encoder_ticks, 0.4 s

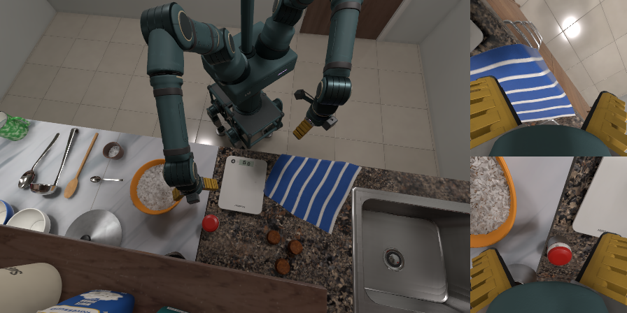R joints 34 23 -4 87 -17 55 -9, 475 -555 144, 6 -4 -100, 35 94 -2, 87. L joints -37 44 -4 84 -15 63 43, 526 -106 176, 0 0 -100, 0 100 0, 87. Torso joints 76. Camera 667 -504 840, -29 17 -94, 58 81 -3
2434,2306,2005,3035,1851,2678,1940,87,1622,2553,2001,3009,1874,2770,2532,87,76

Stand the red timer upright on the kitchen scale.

2394,2452,1978,2838,1874,2696,2102,84,1622,2554,2001,3008,1875,2771,2532,87,76
